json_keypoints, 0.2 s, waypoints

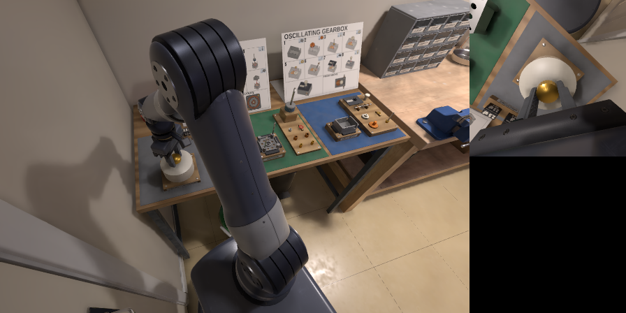R 490 81 85, -1 -1 -100, -69 73 0, 37. Base. Camera 6 117 677, 53 -30 -80, -49 -87 0
{"arm": {"points": [491.1, 82.4, 204.5, 509.4, 60.6, 84.6, 470.7, 101.8, 84.5]}, "base": [0.0, 0.0, 0.000]}

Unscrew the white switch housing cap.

{"arm": {"points": [489.5, 82.9, 204.3, 511.2, 73.6, 84.3, 467.4, 91.0, 84.3]}, "base": [0.6, 0.4, 0.000]}
